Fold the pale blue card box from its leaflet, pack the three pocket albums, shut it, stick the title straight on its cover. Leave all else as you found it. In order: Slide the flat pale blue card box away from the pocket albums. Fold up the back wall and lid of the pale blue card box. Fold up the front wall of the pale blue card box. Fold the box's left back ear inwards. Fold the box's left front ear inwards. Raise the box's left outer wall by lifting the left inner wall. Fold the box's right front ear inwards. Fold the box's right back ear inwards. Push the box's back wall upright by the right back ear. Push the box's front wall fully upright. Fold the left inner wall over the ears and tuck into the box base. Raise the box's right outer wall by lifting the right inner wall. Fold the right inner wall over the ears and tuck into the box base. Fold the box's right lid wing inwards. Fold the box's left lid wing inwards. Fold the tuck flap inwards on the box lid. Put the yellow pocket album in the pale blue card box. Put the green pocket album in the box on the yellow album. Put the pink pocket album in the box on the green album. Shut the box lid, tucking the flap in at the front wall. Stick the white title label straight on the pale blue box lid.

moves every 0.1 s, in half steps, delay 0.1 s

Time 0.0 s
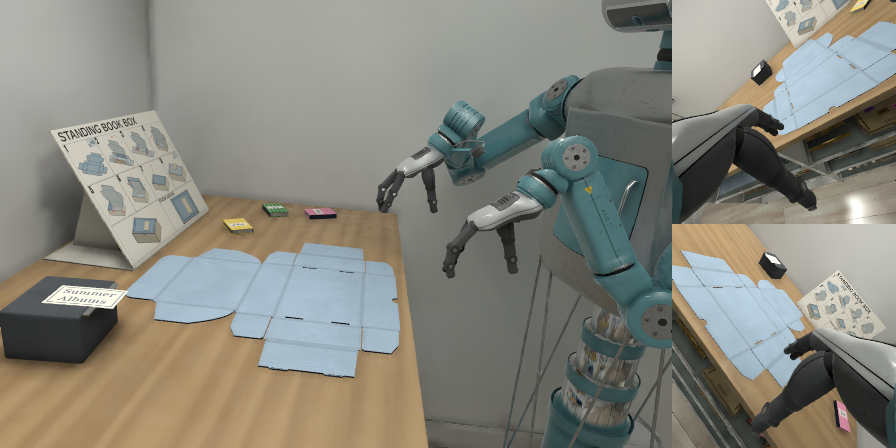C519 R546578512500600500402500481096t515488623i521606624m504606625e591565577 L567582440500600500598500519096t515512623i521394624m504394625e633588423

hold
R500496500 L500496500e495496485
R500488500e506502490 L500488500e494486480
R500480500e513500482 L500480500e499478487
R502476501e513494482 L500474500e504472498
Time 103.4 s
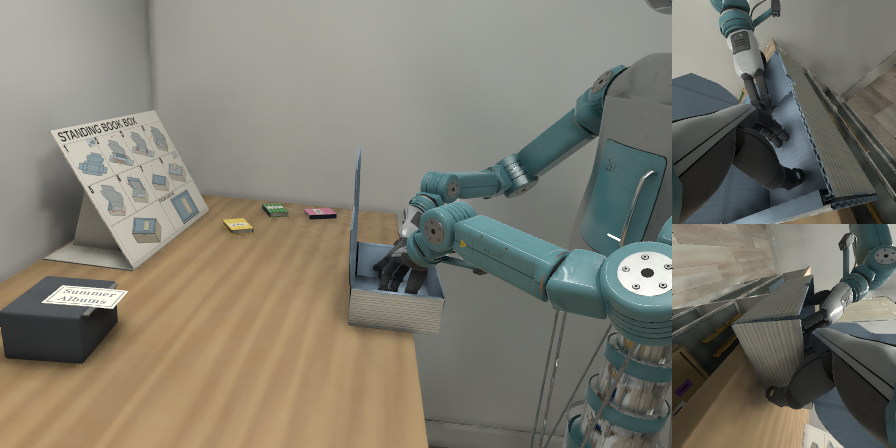C519 R532606491439579503487493401038t515525624i521580625m504575625e618565559 L534608453475597498517502401047t515484624i521422625m504422625e592559374

R491508499t500503500 Li501503500
R491510499503500499500t500503500
R494508498503500499500t500503500 Li501502501
Ri500497500m500499500
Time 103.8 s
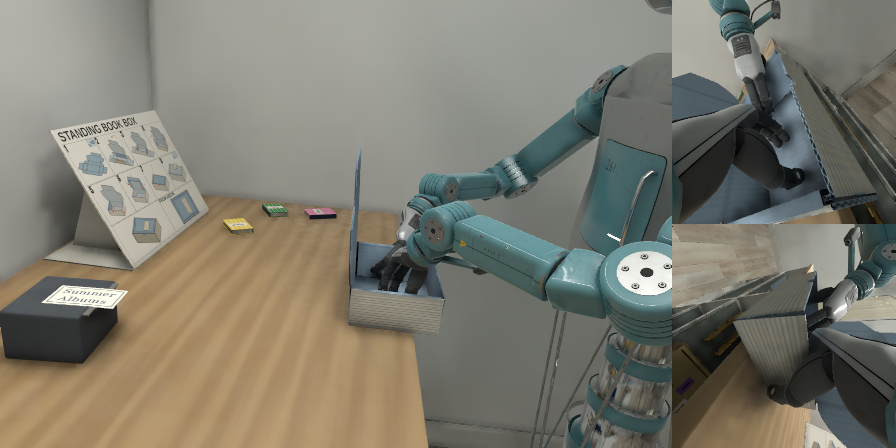C519 R531607491438579504487495401036t515527624i521580625m504576625e617566557 L534608453475597498517502401047t515484624i521423625m504422625e592559374

R498504503t502517495i500487499m500493499
R497504508t504531487i499477496m500488497 Lt503497501
R498504511t505536483i499475494m500486496 Li500501501
R499502509t504530485 Li500500501
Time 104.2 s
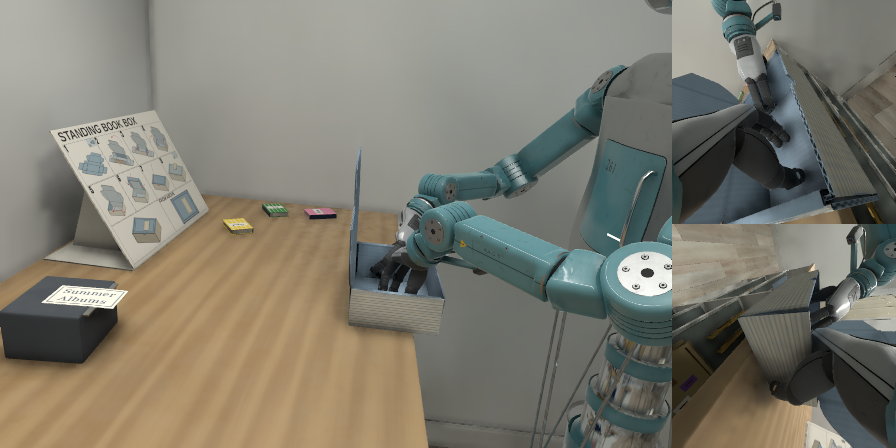C519 R531608493439579505486496401021t515535622i521572625m504571624e617566558 L534608453475597498517502401047t515485625i521424625m504422625e592559374

R499498509496500500500t504530486i500479494m501487496
R501490510490500501500t504527487m501488496 Lt503497500i500499500
R500484507486500500500t504526487i500483494m501489496
R498480506485500502500t503525487i499486495m500489497 Li500498500
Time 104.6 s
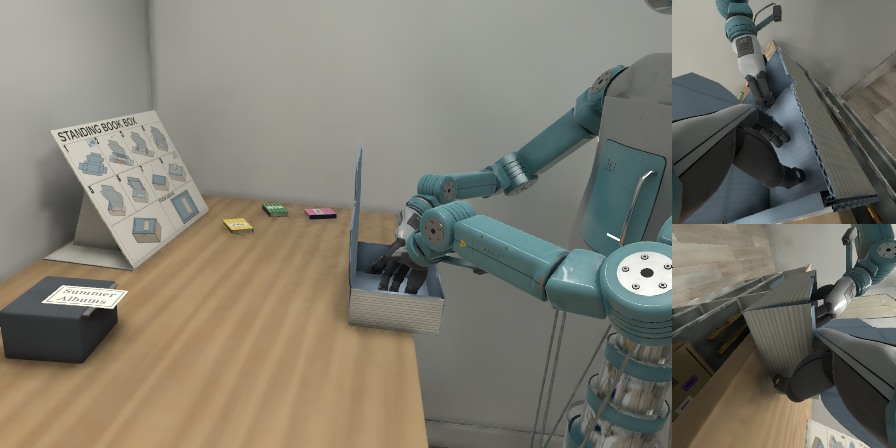C519 R531608495439579502486492401004t516543620i521562623m505564623e618564560 L535608453476597498517502401046t515484625i521424626m504422625e592559374

R496480507489500503500t503526486i499486495 Li500498500
R497484505493500503500t503526486i499485495m500488496 Lt503497499
Rt503527486i500483494m500485495
Ri500482493m500485494 Li500498500
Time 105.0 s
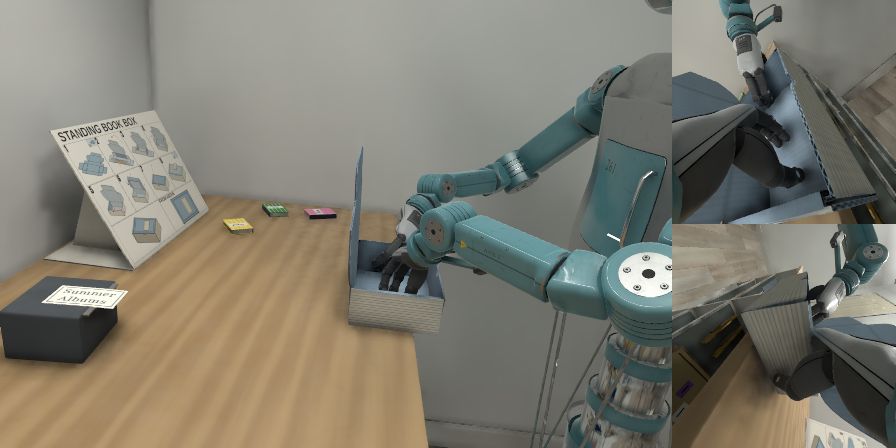C519 R532606496439579498486487402004t516544621i520562623m505564624e619563562 L534608453475597499516504401046t515483624i521423625m504422625e592559374

R497494501498500506500t503528485m500485494 Lt503499500
R498500499502500508500t503530483i499482492m500484493 Lt503500500
R498508499505500510500 Lt502501501i500500501
R498512496505500510500 Lt503502501
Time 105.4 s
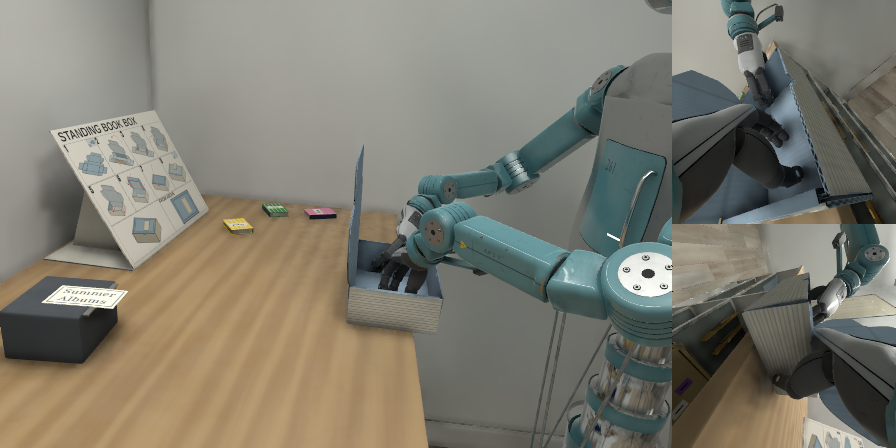C519 R531607496437578499486487402003t516544622i523561624m505563625e620564562 L534608453475597499517503401045t515481624i521421625m504422625e592559374

R499514497506500509500 Lt503503501
R499520497508500510500 Lt503503501i501501501
R499522497506500509500 Lt503504501
hold
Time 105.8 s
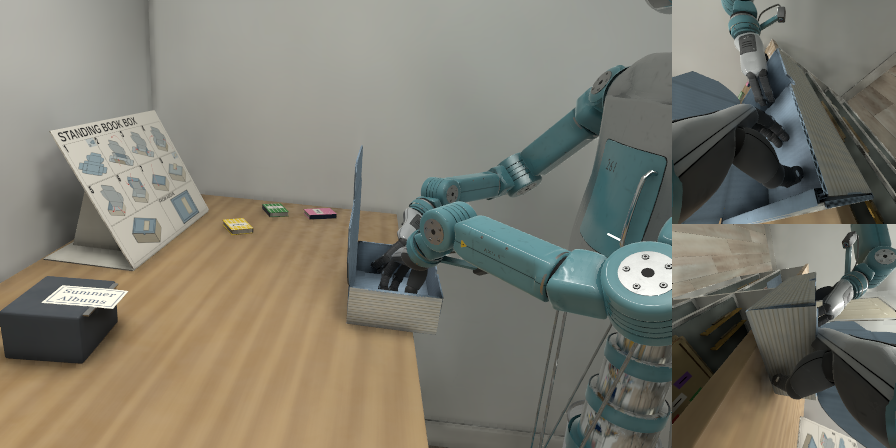C519 R531607495434575502486491401003t516543622i523560623m505562625e621565561 L534608453475597499517503401044t515481624i521422626m504422625e592559374

Lt503505501
Lt503505501
Rt503529484i497484494m500487494 Lt503506501
R499522497t501523489i497489496m500490495
R499528497502500508500t500517493i498493498m500492497 Li501500500
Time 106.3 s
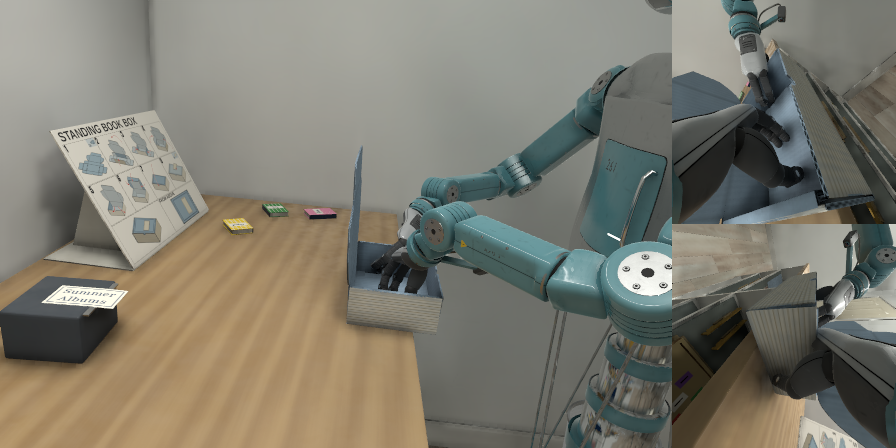C519 R531608495434575502486491401004t516543622i521561624m504562625e621565560 L534608453475597498517503402045t515482624i521423626m504422625e592559374

R499532497501500510500t501514494i500494498m500494498 Lt503507500
R499536497t501512495i500496498m500495498
R499542494501498510500t501511496i500497499m500496498 Lt503508500i501500499
R499544494t501509497i500498500 Lt503508501
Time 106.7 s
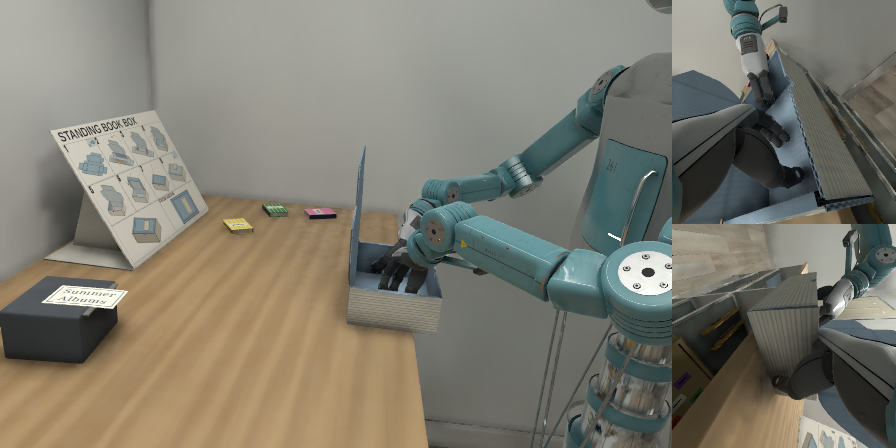C519 R531608495434575502486489402005t515542623i521561623m505562625e621566560 L534608453475597499517503402045t515482624i521423626m504422625e592559374

R500544496t501509497i500499500m500497499 Li502500500
hold
Rt501509498i499500500 Lt504509501
Ri500501500m500498499
Rt502509497
R501544498 Li501499500
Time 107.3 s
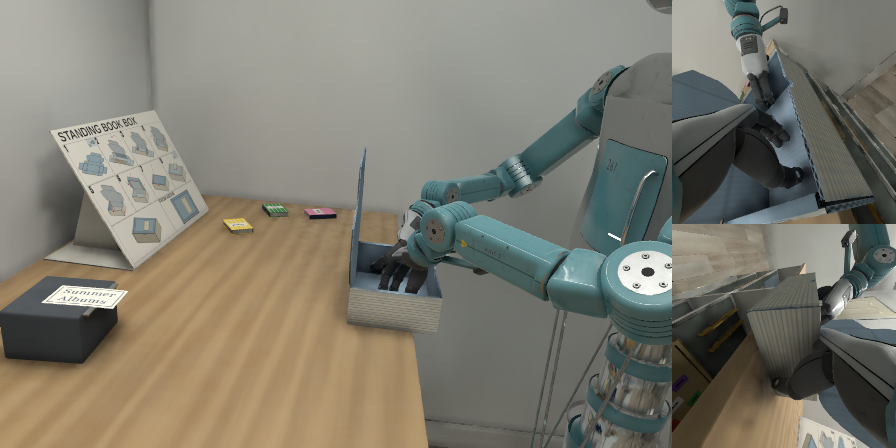C519 R531608495433575500486488402007t515539624i521560624m505561624e621566560 L534608453475597498517503402045t515483624i522423625m504422625e592559374

Rm500499500 Lt504510501
hold
Rt502511497i500499500m500498500 Lt504512501i500497501m500498500
R501538498505500508500t503522491i499492498m500494498 L501516491t504519500i500491501m500493500
R501530498t505534482i499483493m500490495 L501506491499498497500t505527498i500483500m500488500
R498524499503500507500t506536480i499483493m500489495 L502494494t504525497i501481499
R498516499501500506500t506536479i500483492m500488494 L500484500t501512498i501483499
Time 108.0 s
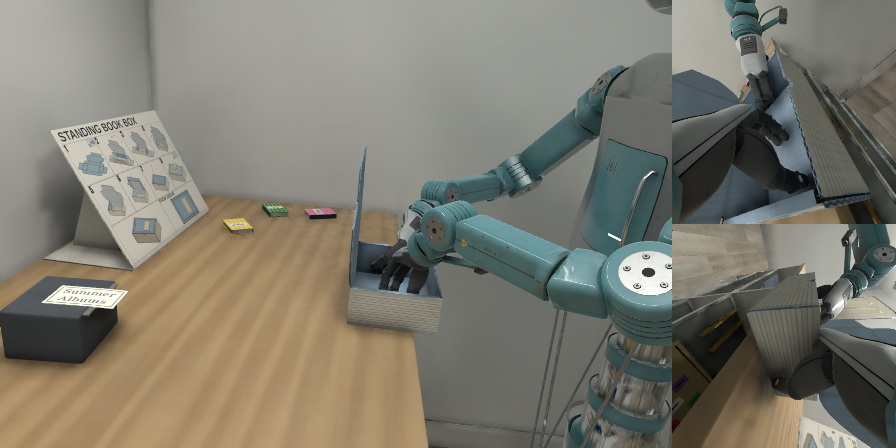C519 R531608495434575500486488402004t514540623i520558623m504560624e621566560 L535608452476597497518502402065t517497625i521418626m504416625e592559374

R499508502502500504500t506535480 L498484499500498500500t499502500i500496500
R496500502501502503500i499482492e506506494 L497492498t498498500i499504500
R482500503e496502491 L483498501498498499500t496496500i499507500
R466500505e480496487 L466500505498496499500t496495500
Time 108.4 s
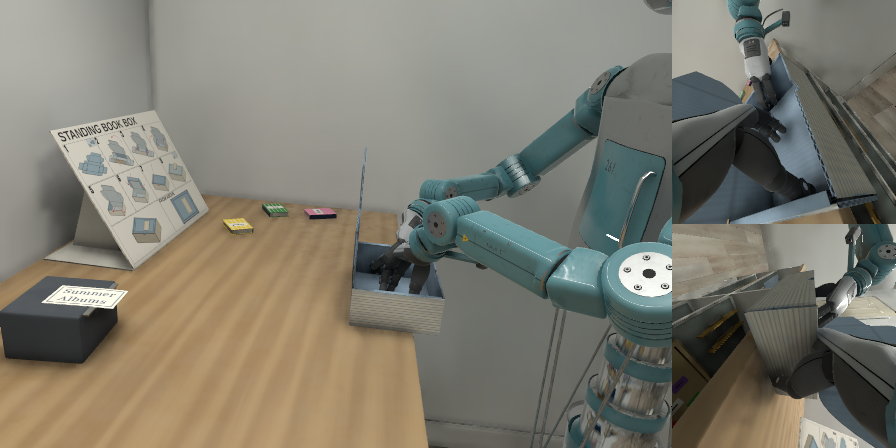C519 R530608494434575500486487402003t515542623i523559624m504561625e621566560 L535606452476597497519502402083t519505624i522405625m504410625e592559373

R455502504 L455500507500496500500t496495500
R450502504 L451500507500494500500t499495500
R451502502 L451500507500494500500
R455502504 L455502507500496500500
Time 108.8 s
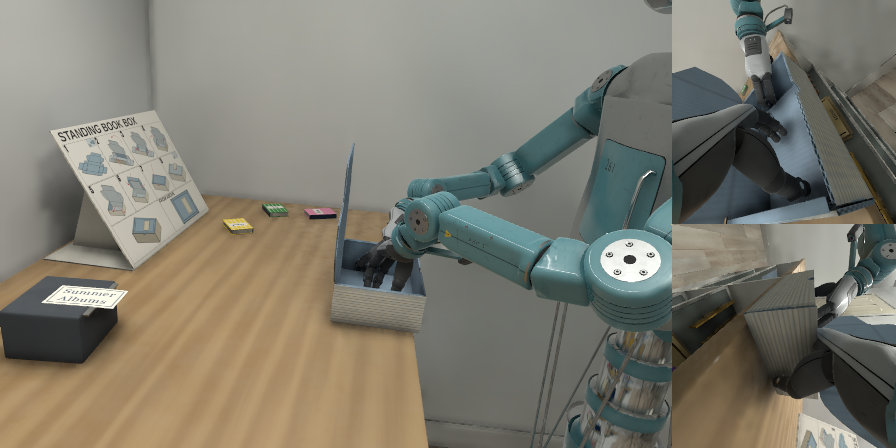C519 R522607495434575500485488402003t514542623i521559624m504561625e615564557 L526605454477597496522501402075t515499624i521409625m504410625e588556379

R470502502 L469502504t500499501
R488502500 L487500501500498500500
L497500501
hold
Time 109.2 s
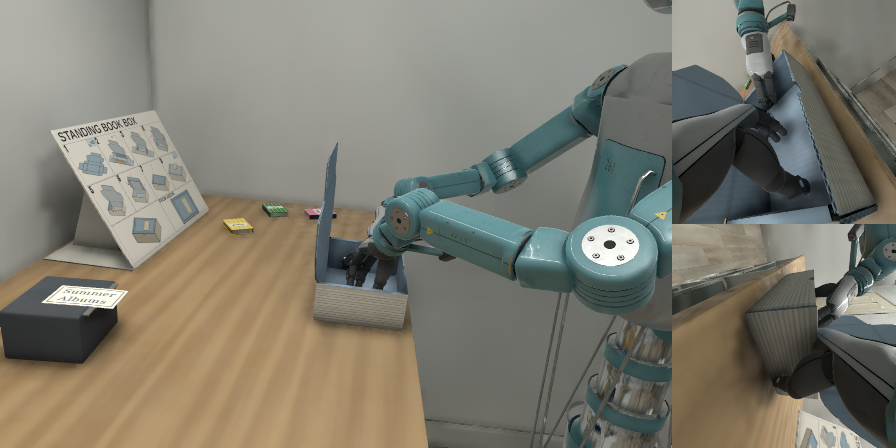C519 R515607496434575500485488402003t514542623i521559624m504561625e610562555 L520605455477597496524501403073t515497624i521409625m504410625e585555383

Rt505530484i500484493m501489495
Rt502513495i500493498m500495499
R500502500t500499500i499500500m500501500
Ri499501500
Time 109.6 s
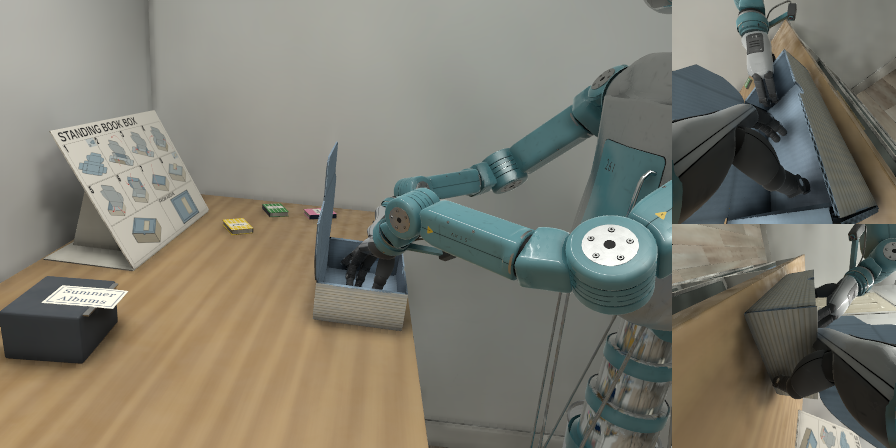C519 R515607496434575500485488402004t514541623i522559624m504562625e610562555 L520605455477597495524501403072t515497625i521409625m504410625e585555384

Rt500499500i499502500m500502500
Rt500499500i500502500m500502500
Rt500496500i500505500m500504500
Rt500483500i500512501m500510500
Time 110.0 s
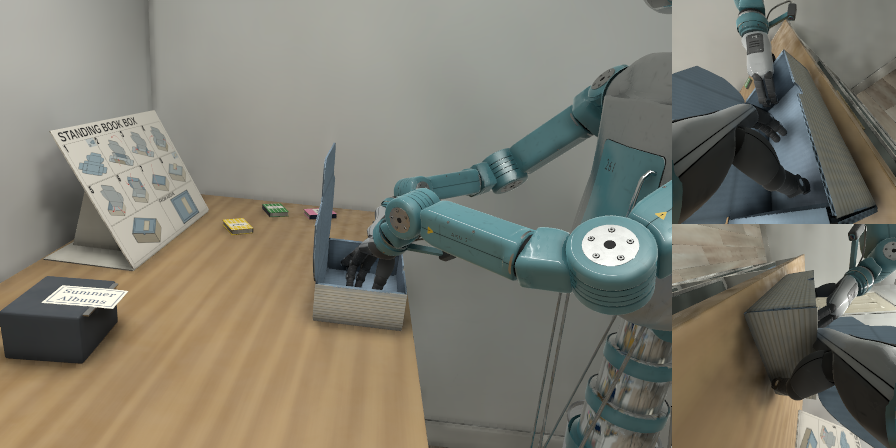C519 R515608496434575500485487402009t514539624i520562624m504564625e610562555 L520605455477597495524501403072t515497625i521409625m504410625e585555384

Rt501481500i501515501m500512500
Ri501511501m500508500
Rt501493500i501504500m500502500
Ri500499500
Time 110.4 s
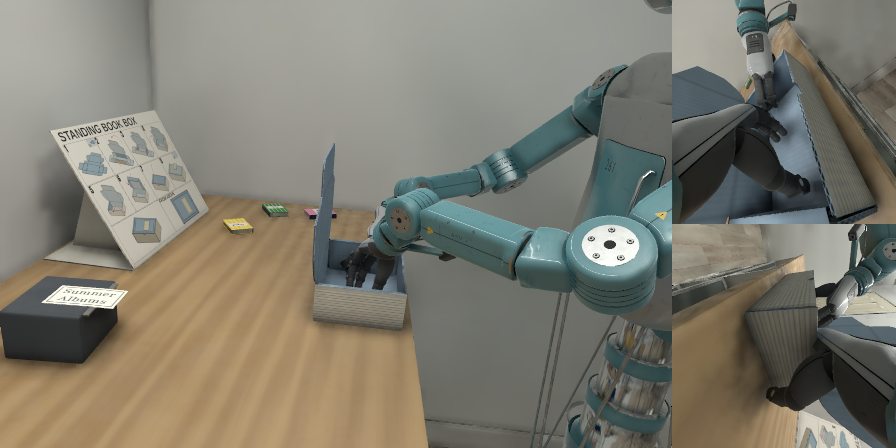C519 R515608496434575500485487402039t515522624i521576625m504575625e610562555 L520605455477597495524501403072t515497625i521409625m504410625e585555384

Ri500497500
Ri500498500
hold
R501498498507498504500
R504492498516498508500
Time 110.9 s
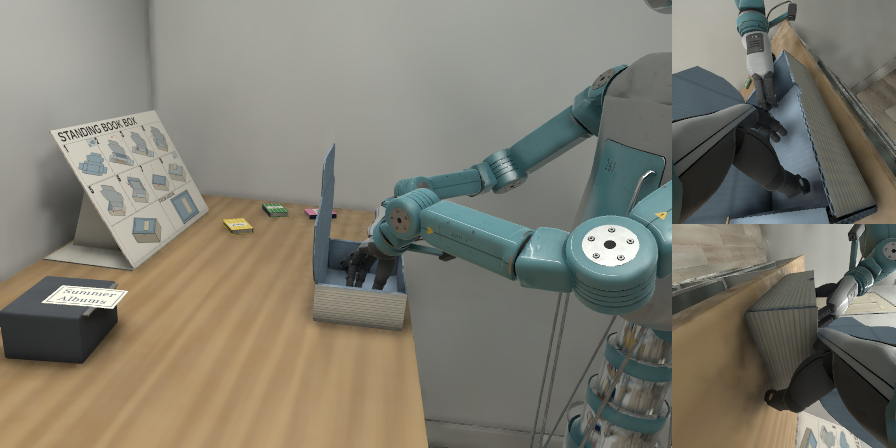C519 R515608496434575500485487402040t515519624i521574625m504574625e610562555 L520605455477597495524501403072t515497625i521409625m504410625e585555384

R504484498515498507500
R501478498
R507470500500500496500
R517460499499500487500
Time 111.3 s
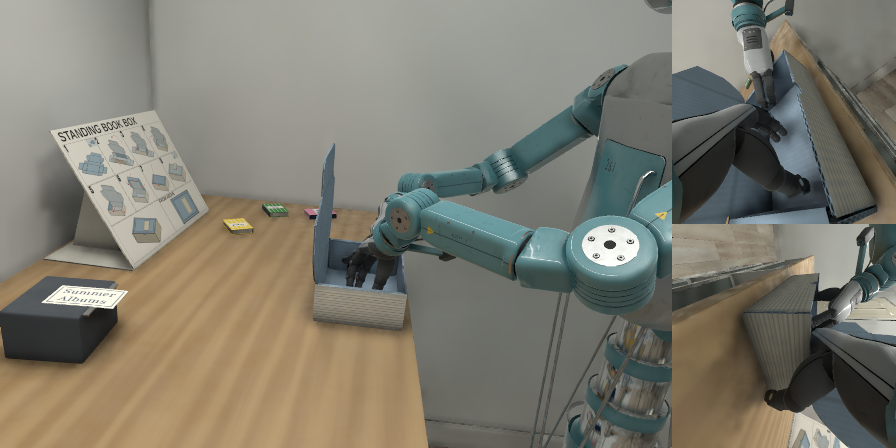C519 R516605496431572506487495401040t515519624i521574625m504574625e610562555 L520605455477597495524501403072t515497625i521409625m504410625e585555384

R526450500498500480500
R532444501499500476500
R532444501499500476500
R529448502496500476500 L501500503
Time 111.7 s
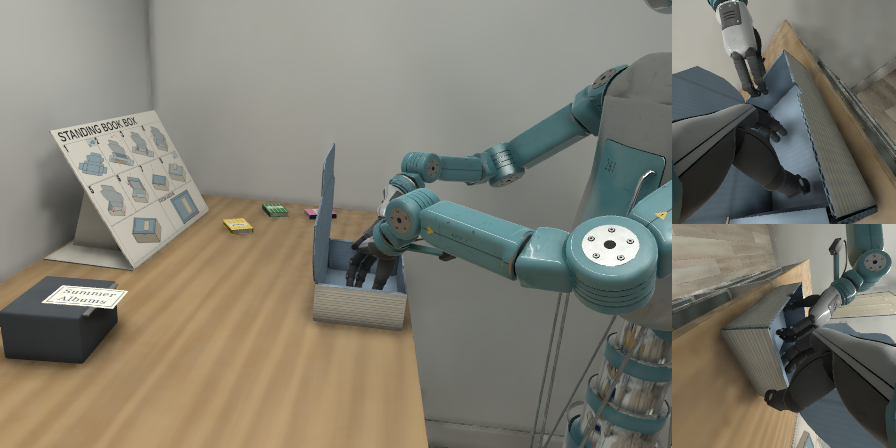C519 R521595496441580505486496401040t515519624i521574625m504574625e609558559 L520605455477597495524501403072t515497625i521409625m504410625e585555384

R517464506492508479500 L496498521500498496500
R501482513488518478500 L491496549503492492500
R494490517483522478500 L488494571502488489500
R493492519481524478500 L488494580503488488500
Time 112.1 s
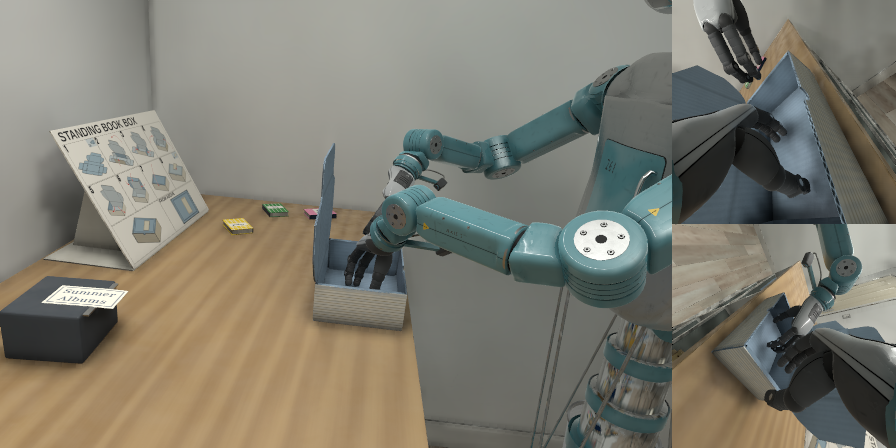C519 R526587497455589503479493402040t515519624i521574625m504574625e607555561 L519605459480598496527501404072t515497625i521409625m504410625e584554388

R493492519482526479500 L488502564502490489500
R493494519483526478500 L493518538
R493494519483526478500 L497530517501498498500
R493494519481524478500 L500534504
